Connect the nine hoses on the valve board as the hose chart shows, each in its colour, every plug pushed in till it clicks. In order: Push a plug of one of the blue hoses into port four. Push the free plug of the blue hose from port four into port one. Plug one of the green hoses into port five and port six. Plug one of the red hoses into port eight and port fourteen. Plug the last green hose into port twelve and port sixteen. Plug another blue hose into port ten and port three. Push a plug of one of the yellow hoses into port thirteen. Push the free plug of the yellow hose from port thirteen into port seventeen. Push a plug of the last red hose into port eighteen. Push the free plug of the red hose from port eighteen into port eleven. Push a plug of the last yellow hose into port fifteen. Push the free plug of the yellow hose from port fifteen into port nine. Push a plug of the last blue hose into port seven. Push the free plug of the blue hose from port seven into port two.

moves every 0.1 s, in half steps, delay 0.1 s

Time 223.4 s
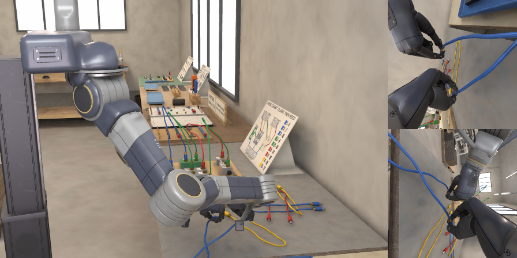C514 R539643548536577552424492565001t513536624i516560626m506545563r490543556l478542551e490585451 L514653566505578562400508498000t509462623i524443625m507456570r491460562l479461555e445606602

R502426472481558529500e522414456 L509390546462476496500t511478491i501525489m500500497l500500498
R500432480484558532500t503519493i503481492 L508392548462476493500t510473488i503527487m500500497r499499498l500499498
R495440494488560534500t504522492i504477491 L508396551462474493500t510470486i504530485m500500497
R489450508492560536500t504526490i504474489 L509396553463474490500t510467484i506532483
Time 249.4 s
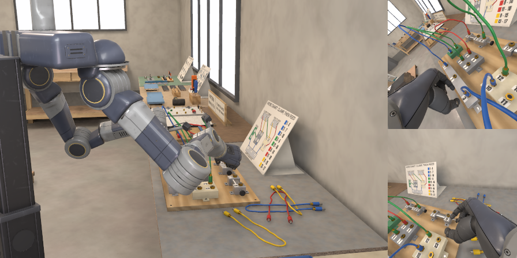C514 R526622617482568571597500525014t515526625i515567625m507544575r491540566l478539559e494587497 L475635647507600499496500400012t515472624i516434625m506457569r490459561l478460555e394606623

R482496496487468492500 L494442462m500500502r500500502e522486509
R482494493483460490500 L491430454m500499502r500500502e530482510
R488494494487466492500 L491444464l500500501
R492496496491476494500 L493462478m500499502r500500502l500500501
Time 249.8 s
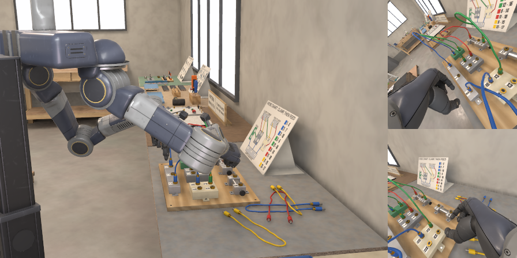C514 R523622615471576559589499546014t515526625i515567625m507544575r491540566l478539559e505571496 L473621639507600499496500400013t515473624i516433625m506458572r490459563l479461558e398603624

R492496499494482495500 L494468485l500500501
R492496499494484495500e520446520 L498466484499502498500r500501501e519506459
R490496497494482495500e518446521 L497468485r500501501e518518417
R491496494494482495500 L491472484501500502500e517516415
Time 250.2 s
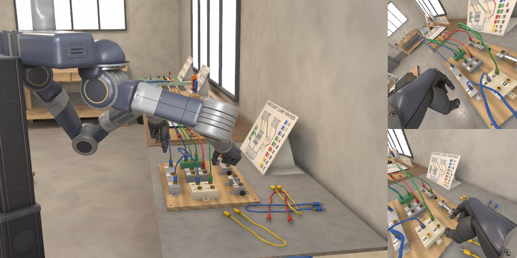C514 R521621615466580549581499559014t515526625i515567625m507544575r491540566l478539559e512555500 L472613635508600499495499400014t515473624i516433625m507457574r490459565l479461559e402603621

R491496494492480493500e520420540 L491468487e521506427
R492496496493478490500e514432539 L491460492501502502500e526496431
R490496497493476490500e504480512 L491454494502504503500e529488434
R486496495491472492500e495534486 L490454493501504504500e529484439
